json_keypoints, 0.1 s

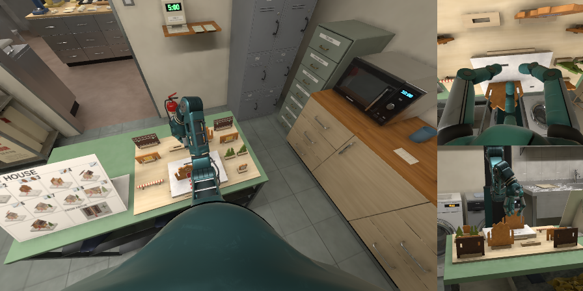R 540 144 165, 0 -4 -100, -30 -95 4, 36, tips 0 -26 152, 23 13 152, -23 13 152. Base. Camera 104 -1 730, 59 -1 -81, -2 -100 0
{"arm": {"points": [539.8, 149.4, 284.8, 548.2, 171.0, 163.9, 531.6, 117.8, 166.0], "thumb": [0.0, -26.0, 152.1], "index": [23.0, 13.3, 151.9], "middle": [-22.5, 13.0, 152.1]}, "base": [0.0, 0.0, 0.000]}

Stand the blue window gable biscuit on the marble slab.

{"arm": {"points": [566.8, 191.1, 270.7, 582.2, 176.0, 149.4, 565.7, 125.4, 166.5], "thumb": [0.0, -26.1, 152.1], "index": [23.1, 13.5, 151.9], "middle": [-22.8, 12.8, 152.1]}, "base": [-0.1, 0.0, 0.001]}
